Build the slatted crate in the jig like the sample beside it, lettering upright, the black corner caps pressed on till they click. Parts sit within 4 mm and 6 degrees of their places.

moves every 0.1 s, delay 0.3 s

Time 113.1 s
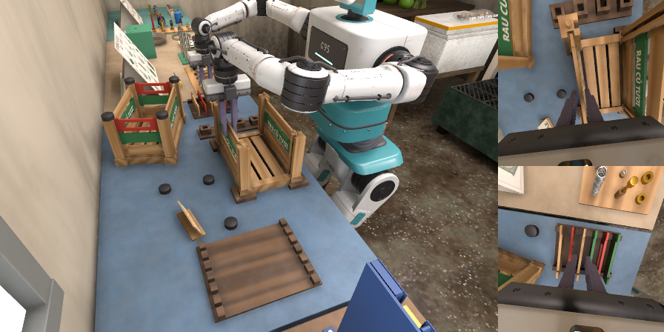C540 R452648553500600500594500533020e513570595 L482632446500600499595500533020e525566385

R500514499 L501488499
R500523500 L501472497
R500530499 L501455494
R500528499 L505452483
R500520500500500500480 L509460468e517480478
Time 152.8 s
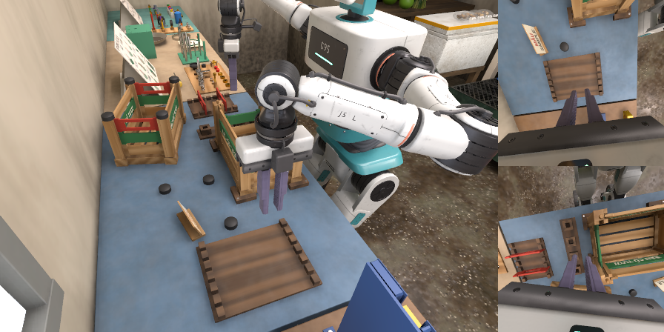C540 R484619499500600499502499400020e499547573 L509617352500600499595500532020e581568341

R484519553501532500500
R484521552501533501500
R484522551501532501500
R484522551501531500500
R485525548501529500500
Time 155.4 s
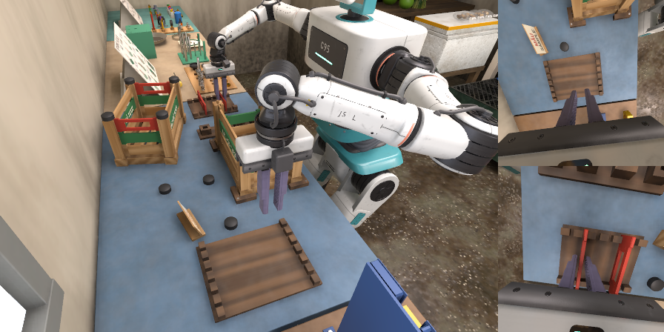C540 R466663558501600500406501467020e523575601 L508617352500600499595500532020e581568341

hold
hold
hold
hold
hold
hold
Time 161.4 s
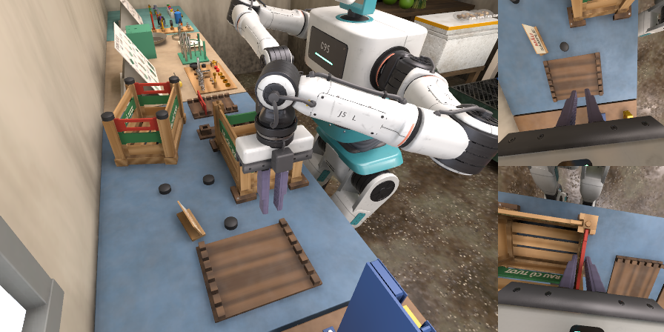C540 R513633421500600500533500406020e493555493 L508617352500600499595500532020e581568341

R500488500
R500474500
R499458500
R497448504500502500500
R494446512500504500500
R488455523501508500500
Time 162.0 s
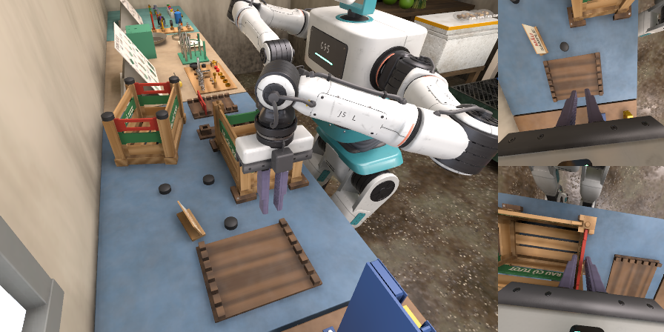C540 R514627421500600500533500406020e494552493 L508617352500600499595500532020e581568341

R481470536501512500500
R475488546500516500500
R472503552500518499500
R471511554501519499500e488501556
R471515555501519500500
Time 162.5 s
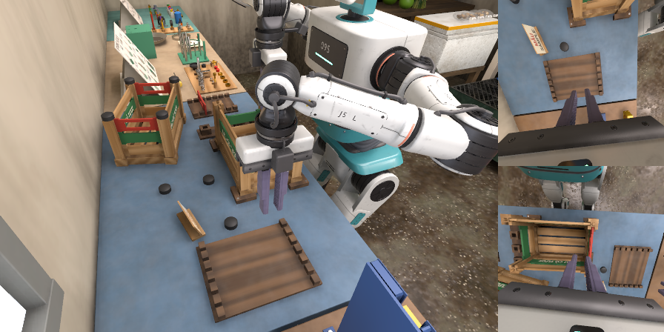C540 R509603428499600500524500403020e494541505 L509617352500600499595500532020e581568341

R471515555501519500500
R471515555501519500500
R471515555501519500500
R471514555501519500500
R471514555501519500500
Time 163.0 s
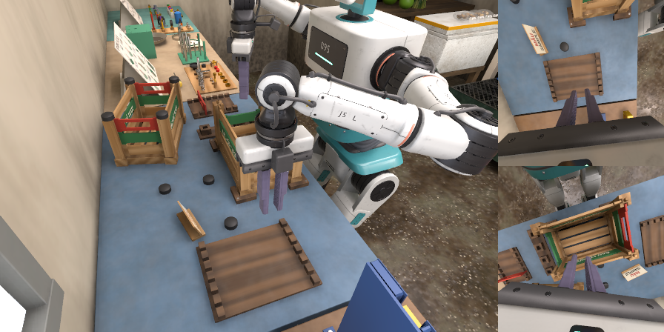C540 R492607461500600499486499401020e488542536 L509617352500600499595500532020e581568341

R471514554501519500500
R471514554501519500500
R471515554501519500500e518513538
R471515555501519500500
R470514555501519501500
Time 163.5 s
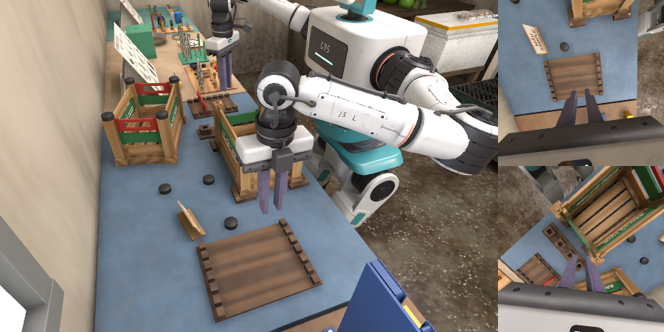C540 R476615491500600499451500413020e492551565 L508617352500600499595500532020e581568341

R470514555501519501500
R471514554501518500500
R471516553501518500500
R472520552501518501500
R476529545500516501500
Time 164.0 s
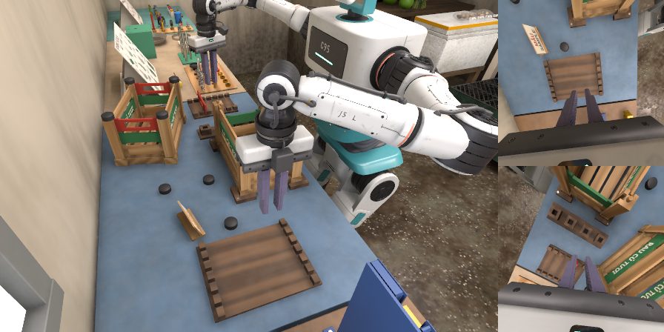C540 R460623522500600500422500437020e502560584 L508617352500600499595500532020e581568341

R481538533500512501500e504509505
R488539521501507501500
R494531509501503501500
R498521503
R499511500
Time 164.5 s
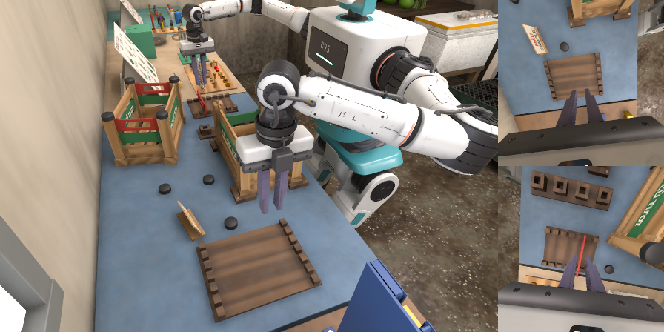C540 R446638547501600499407500464020e507567590 L509617352500600499595500532020e581568341

R500505499500500500500
R500502499
hold
hold
R500507500
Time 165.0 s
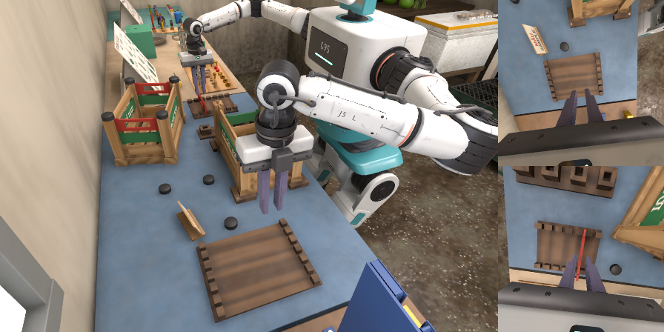C540 R444648550500600500406500466020e507570590 L508617352500600499595500532020e581568341

R500516501
R500526501500501500500
R500531500
R500526500
R500516500
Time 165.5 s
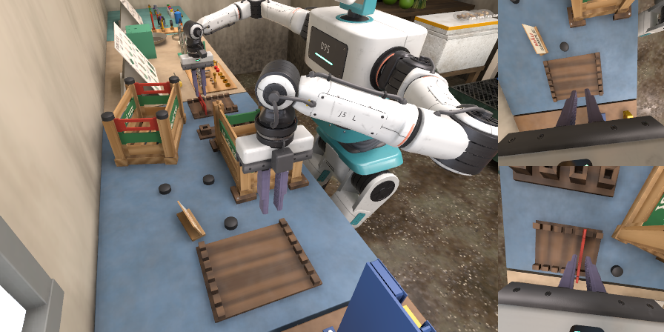C540 R444652550500600500406500466020e507571590 L509617352500600499595500532020e581568341

R500507500
R500502500
hold
R500500500500500500480
hold
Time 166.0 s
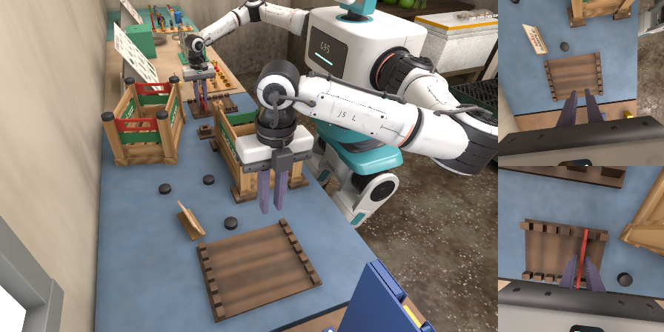C540 R445663550500600500406500467020e505574589 L508617352500600499595500532020e581568341

hold
hold
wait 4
R500492500
R500481500
R501464499500499500500
